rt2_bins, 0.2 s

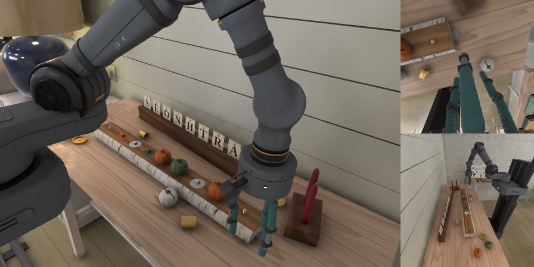R 402 -320 106, 0 1 -100, 48 -88 -1, 71. Base. Camera 20 -493 570, 66 57 -49, 67 -74 3

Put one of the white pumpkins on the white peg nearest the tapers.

0 112 98 122 128 128 122 114 128 128 128
